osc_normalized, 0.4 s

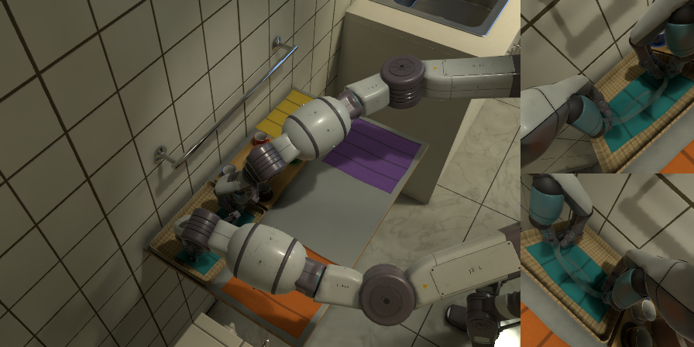R 908 220 43, -10 0 -99, 99 0 -10, 0, tips 21 51 152, 30 69 154, 6 68 153. L 957 386 44, -9 4 -99, -89 44 10, 0, tips 22 -51 151, 29 -70 153, 6 -70 153. Base. Camera 507 987 1278, 24 -58 -78, -94 -35 -2

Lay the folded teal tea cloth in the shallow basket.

[0.043, -0.006, -0.051, -0.001, -0.109, 0.001, 1.00, 0.000, 0.000, 0.000, 0.000, 0.000, 0.000, 0.000, 0.000, 0.000, 0.036, -0.012, -0.049, -0.051, -0.094, 0.001, 1.00, 0.000, 0.000, 0.000, 0.000, 0.000, 0.000, 0.000, 0.000, 0.000, 0.000, 0.000, 0.000]
